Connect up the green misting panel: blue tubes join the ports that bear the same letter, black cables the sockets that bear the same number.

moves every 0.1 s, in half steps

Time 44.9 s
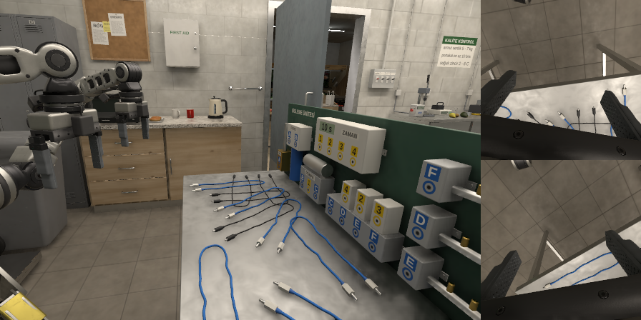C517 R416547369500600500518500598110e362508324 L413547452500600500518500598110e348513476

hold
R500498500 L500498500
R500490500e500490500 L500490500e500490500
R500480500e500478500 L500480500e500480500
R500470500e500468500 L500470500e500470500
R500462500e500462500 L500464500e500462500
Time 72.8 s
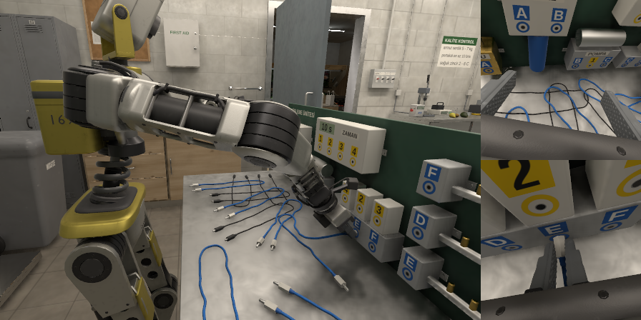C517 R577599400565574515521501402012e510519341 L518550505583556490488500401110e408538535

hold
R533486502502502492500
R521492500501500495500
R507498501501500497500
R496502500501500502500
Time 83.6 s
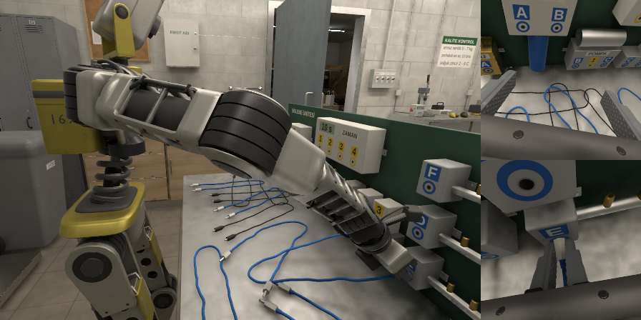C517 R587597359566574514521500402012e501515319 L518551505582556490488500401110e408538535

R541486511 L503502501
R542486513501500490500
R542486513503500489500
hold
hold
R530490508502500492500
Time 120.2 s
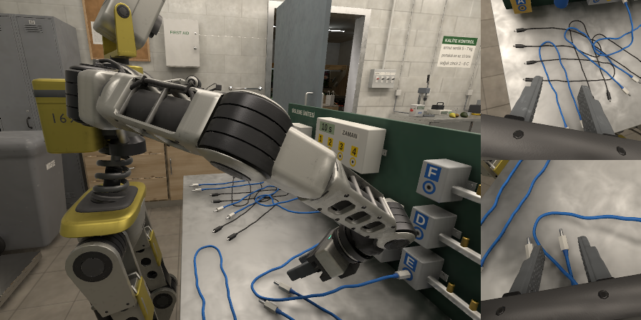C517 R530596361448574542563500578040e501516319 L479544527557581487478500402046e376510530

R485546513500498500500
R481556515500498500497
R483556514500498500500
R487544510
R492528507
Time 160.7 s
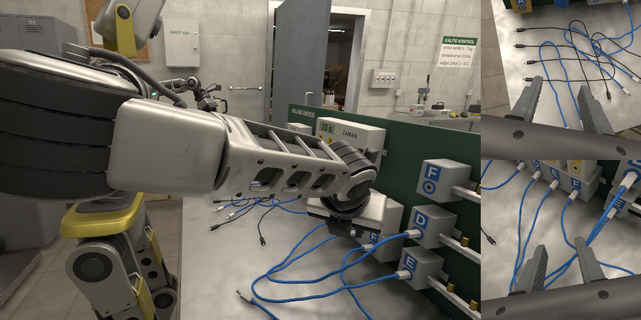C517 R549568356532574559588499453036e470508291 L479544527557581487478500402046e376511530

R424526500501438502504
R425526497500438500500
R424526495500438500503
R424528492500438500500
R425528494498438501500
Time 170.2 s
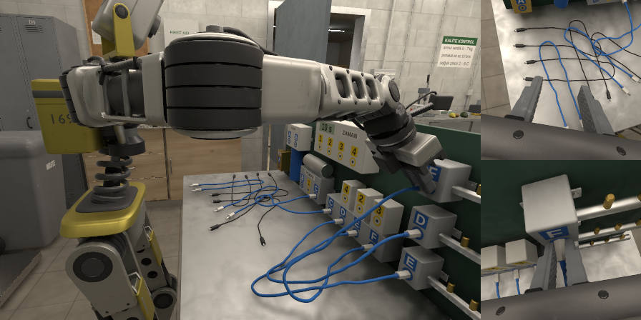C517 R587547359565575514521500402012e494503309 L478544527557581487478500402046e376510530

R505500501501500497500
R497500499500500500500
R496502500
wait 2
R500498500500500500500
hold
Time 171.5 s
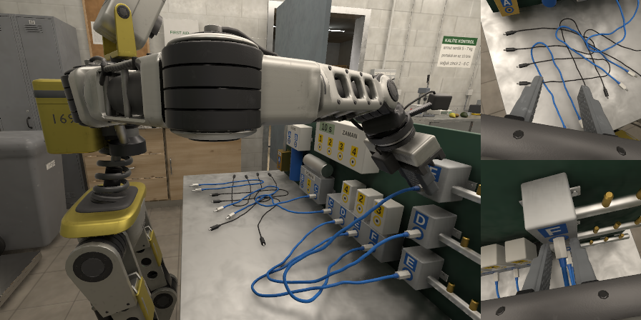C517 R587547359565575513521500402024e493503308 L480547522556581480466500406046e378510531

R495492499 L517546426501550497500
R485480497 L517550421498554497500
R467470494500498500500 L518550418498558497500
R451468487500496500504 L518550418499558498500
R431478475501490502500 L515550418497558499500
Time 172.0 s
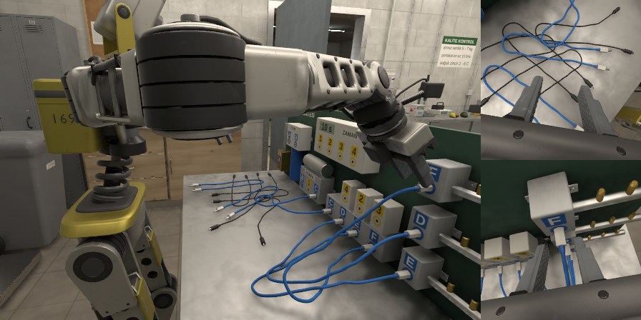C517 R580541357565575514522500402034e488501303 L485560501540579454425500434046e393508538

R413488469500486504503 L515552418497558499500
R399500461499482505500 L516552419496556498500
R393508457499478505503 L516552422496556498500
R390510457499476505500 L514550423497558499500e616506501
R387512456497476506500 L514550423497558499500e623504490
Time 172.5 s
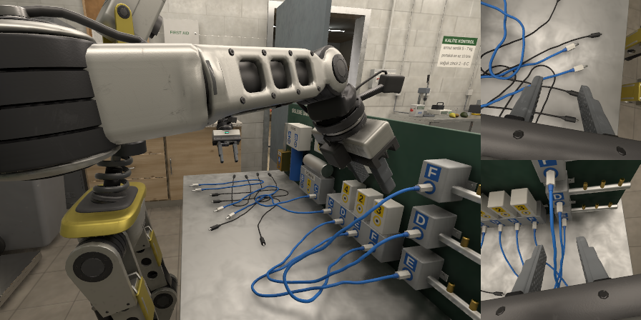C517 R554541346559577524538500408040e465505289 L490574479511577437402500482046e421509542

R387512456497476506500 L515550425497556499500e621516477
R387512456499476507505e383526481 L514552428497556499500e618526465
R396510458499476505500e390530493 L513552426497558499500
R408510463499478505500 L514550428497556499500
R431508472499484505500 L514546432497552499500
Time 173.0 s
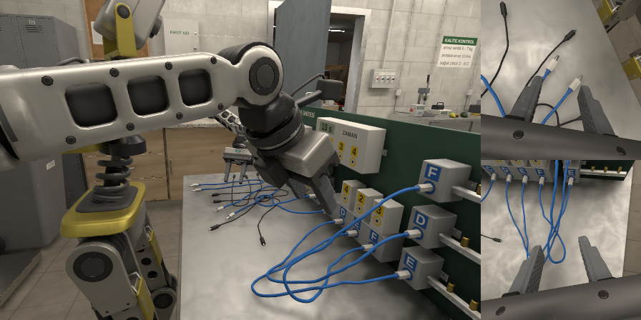C517 R526543335550580534556500417045e435511285 L494588459478575438406500534046e453515532

R455506482499490503500 L513542442498546501500
R479504491 L510530457498534501500
L507518473500522500500
R498500501 L503510489500510500500
L501504497500504500500
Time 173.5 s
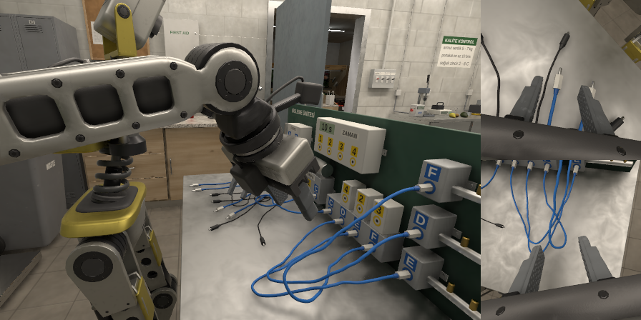C517 R520544333547581535560500420045e429513285 L496595449461574446419500559046e467522520

R500500500 L500500500
hold
hold
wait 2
R503500501 L499500503
hold
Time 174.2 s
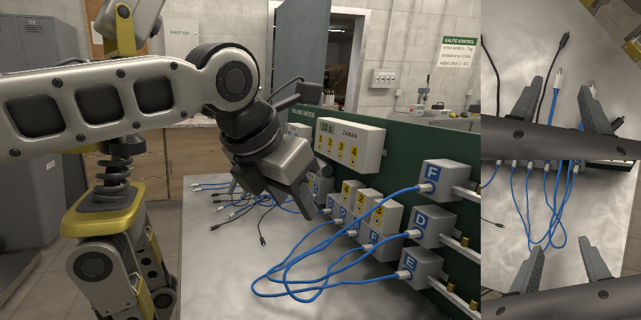C517 R520544333547581535560500420045e429513285 L496595450460574446419500559046e467522520

L501500502
R499500498
hold
L498506497500500500493
L495520491
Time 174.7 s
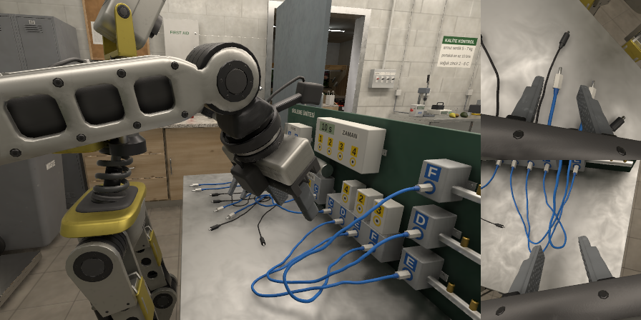C517 R520544332547581535560500420045e429513285 L496596449461574446419500559039e467522520

L489538485500498500482
L485554481
L483558482500498500497
L487550485
R501500502 L491536489499498498500
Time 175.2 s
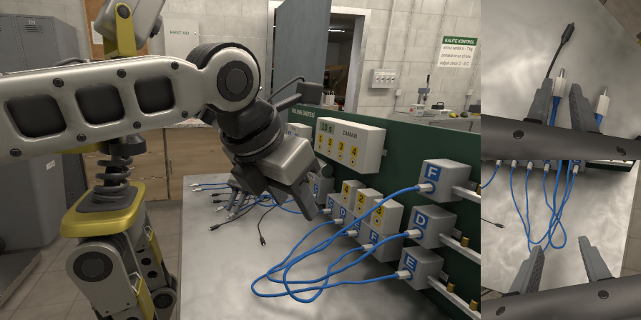C517 R520544332547581535560500420045e429513285 L492609445461574445419500558023e468529516

R500500500 L496522493
L499512498
hold
R500500500
L500504500501500502477
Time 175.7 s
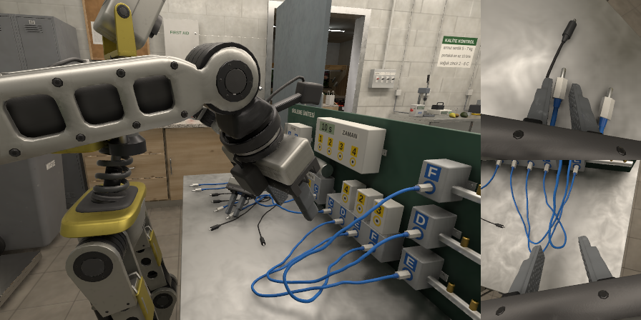C517 R520544332547581535560500420045e429513285 L492611444462574445418501557022e468531516

hold
hold
L498504501502500499500
R501500502
hold
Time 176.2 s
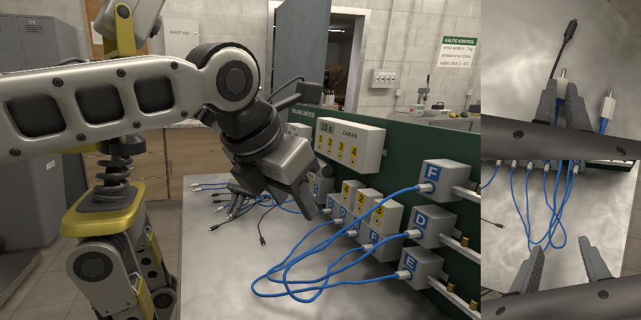C517 R520544333547581535560500420045e429513285 L492610444462574445418501557012e468531515

hold
hold
L499494503
L500484504e503484505
L503468510500496500500e499474514
R499500498 L506454515500492500500
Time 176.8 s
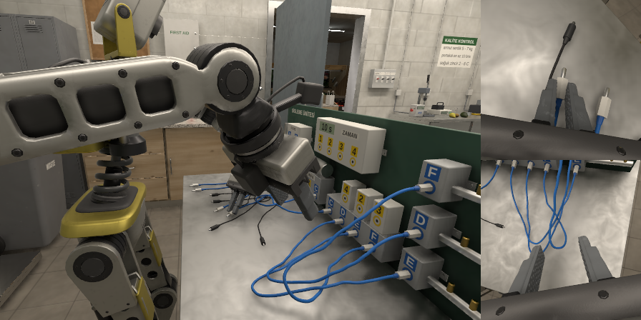C517 R520544333547581535560500420045e429513285 L493607445463575445417501556012e468528517

L507450524500480500500
L506454531501468502500
L506460543498456501500
L506464547500448500500
L505468550500444500500
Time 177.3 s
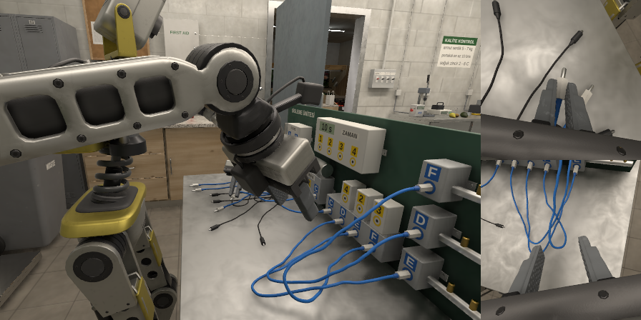C517 R520544333547581536560500420045e429513285 L494596454482575436404500527012e455520530

L505468550500442500500
L513468550500442500500
L521468548500442500500
L535466545500442500500e449470520
L545464543500442500500e464468514
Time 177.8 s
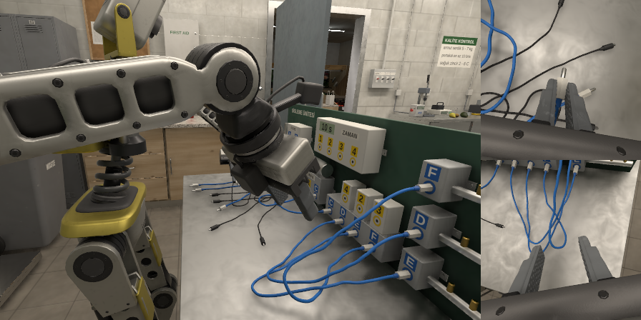C517 R520544333547581535560500420045e429512285 L499587468518575436403500474012e436513539

R500500500 L554462543500442500500
L557462544500442500500
L559460543500442500500
L559462543500442500500
L557462544500440500500
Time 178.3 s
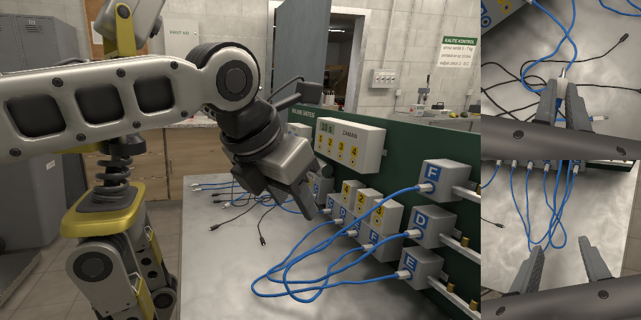C517 R520544333547581535560500420045e429513285 L514576479548575454430501429012e432506540

L556462546500440500500
L556460546500440500500
L557460548500440500500
L556460546500440500500e532490491
L553462548500442500500e539486487
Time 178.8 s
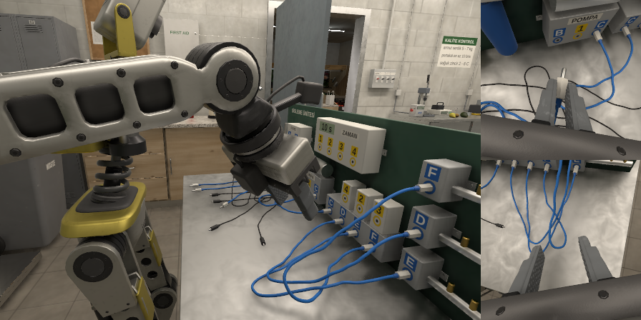C517 R520544333547581535560500420045e429513285 L528566491565575485477501403012e436504539

L551464545500444500500
L550468543500448500500
L549476534499458498500
L550486527499470498500
L545498518500484500500
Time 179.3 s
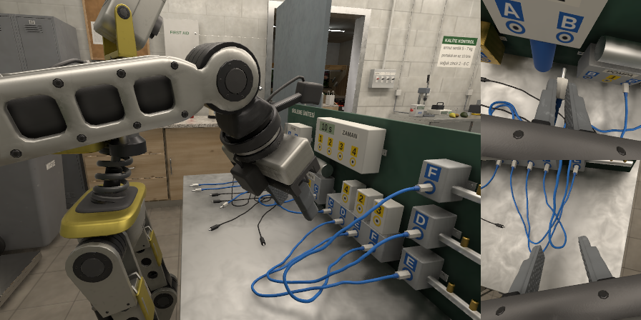C517 R520544333547581535560500420045e429513285 L542559502566574513518501402012e448502535

L539504512
L529506507
L518504504
L510502501
hold
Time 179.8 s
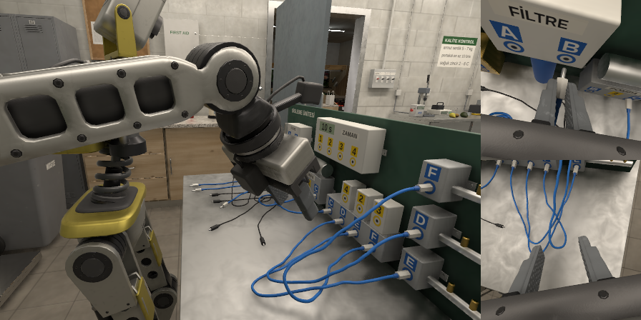C517 R520544333547581535560500420045e429513285 L549560504565575514521501402012e453502532

hold
hold
L506498503
L514496504498498501500e507494496
L516496504e509494495
Re502504499 L516498504e511496496
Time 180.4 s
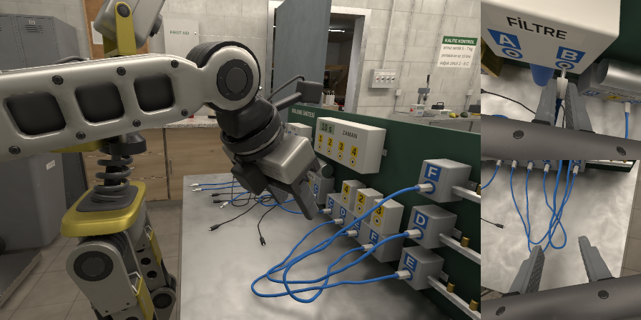C517 R520544332547581535560500420045e429512285 L551559504565575514521500402012e454502532

L514502504e508496493
Re503504501 L513500502
Le503500498
L506498503
hold
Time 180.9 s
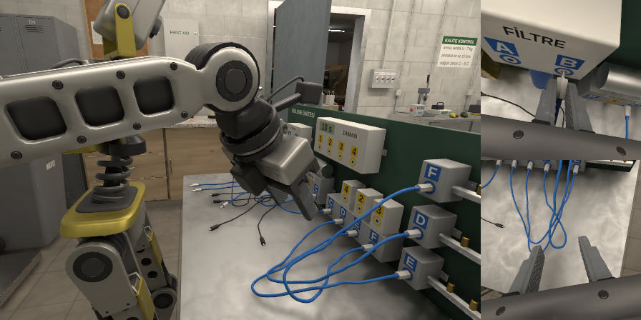C517 R520544333547581535560500420045e429514285 L553559505564575514521500402012e456501530

hold
L511498503501500497500
L517498506500500496500
L522496506501500495500
L522494506501498495500
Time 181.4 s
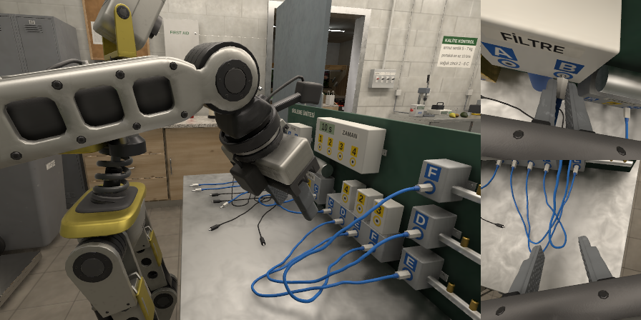C517 R520544332547581535560500420045e429514285 L554559505565575514521500402012e457502530

L526494508501498493500
L531494510
L534492511502500492500
L532492512502498492500
L534490511
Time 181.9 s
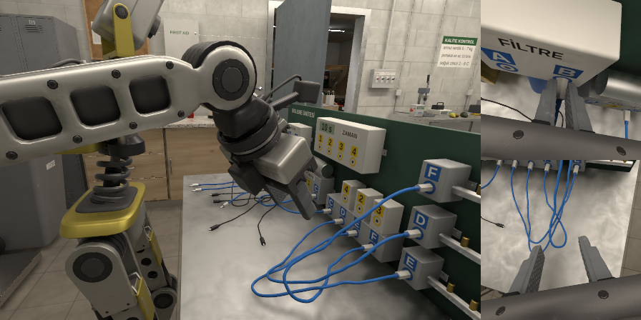C517 R519544332548580536560500420045e429514285 L556559505565575514522499402012e458502529

hold
L534490511503500489500
hold
hold
L523494508502500492500
L515496505500500496500
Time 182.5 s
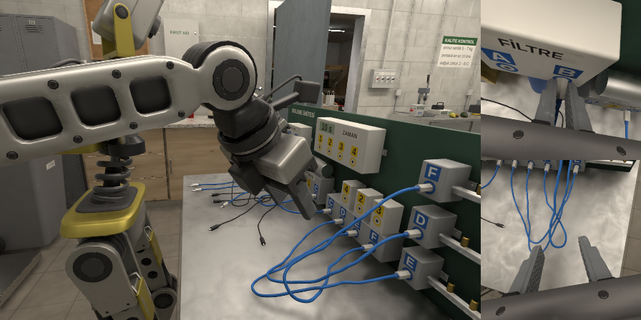C517 R520544332547581535560500420045e429514285 L556559505565575514522500402012e458502529

L504498502499500498500
L496500500500498500500
L494500501501498502500
R500500500
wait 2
L498500501500500500500
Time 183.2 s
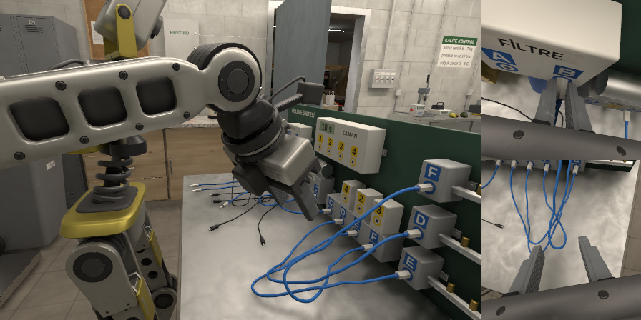C517 R521544332547581535560500420045e429514285 L556559505564575514522499402012e457502530

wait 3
L500500500500500500500
hold
hold
R501500502
L498500501500500500510
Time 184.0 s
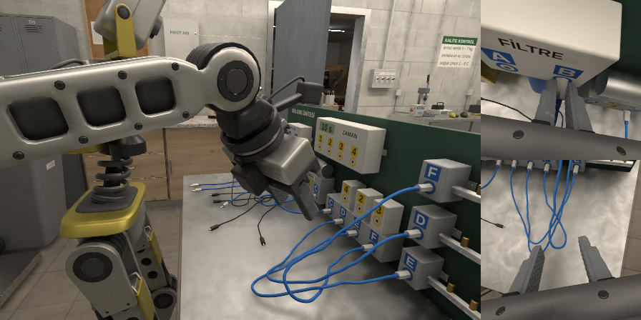C517 R520544333547581535560500420045e429514285 L556559505565575514522499402012e457502530

L497500502500500500503
L496500500499498503500
L497500499499498503507
L500496500500500500515
L495488499
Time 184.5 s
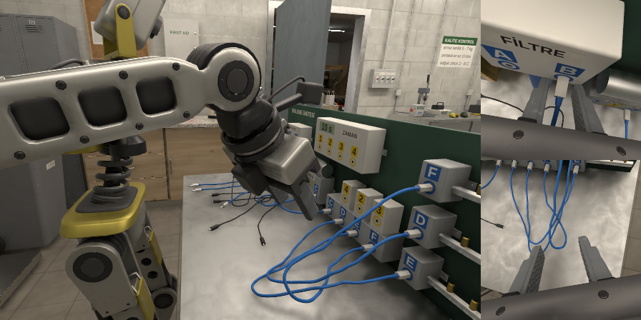C517 R521544333547581535560500420045e429514285 L555559505564576514522499403030e457502530

L484480496
L472472491500504500500
L463470487500512500503
L453478478500526500500
L444490470500538500500
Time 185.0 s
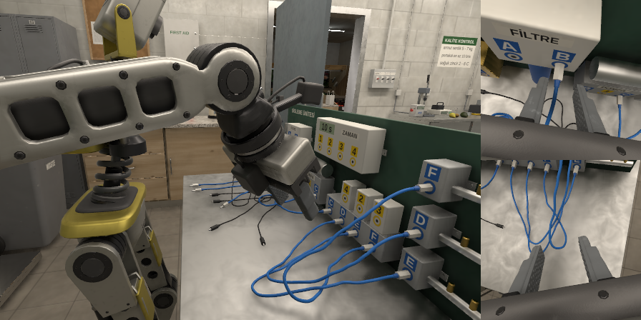C517 R521544333547581535560500420045e429514285 L547553502565575508513499401033e450500534

L436498460500548500500
L430502454500556500500e436500525
L426502450500560500500
L423502450500560500504
L421502450500562500500
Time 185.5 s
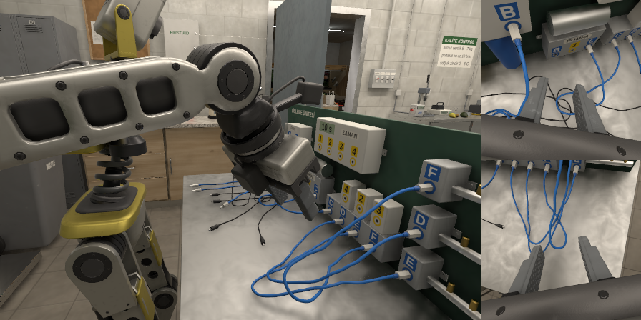C517 R520544333547581536560500420045e429514285 L528553490561575476463500407037e433501540

L421502450498562501500
L421502450498560501500
L420504453500560500500
L419506454500562500500
L422510457500562500503
